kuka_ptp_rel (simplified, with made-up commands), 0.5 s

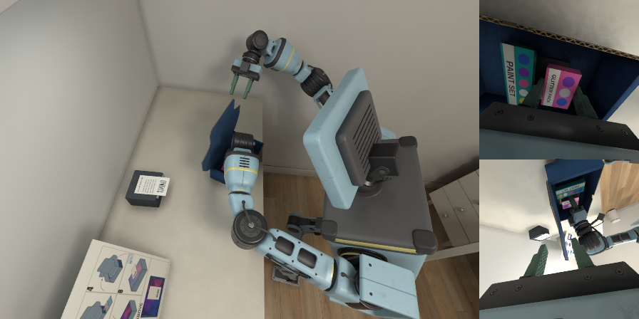R joints 133 50 -74 65 133 -93 -55, 597 -289 268, 6 76 -64, -99 12 6, 47. L joints 123 -3 -88 73 -95 89 -111, 536 -86 30, 10 -1 -99, 12 99 0, 53. Torso joints 330. Base. Camera 448 401 863, 7 -55 -83, -95 -29 11

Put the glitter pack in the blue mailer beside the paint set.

L: PTP_REL {A1 0.06, A2 0.01, A3 0.04, A4 -0.01, A5 0.04, A6 0.03, A7 -0.01}
L: GRIP(64.3)
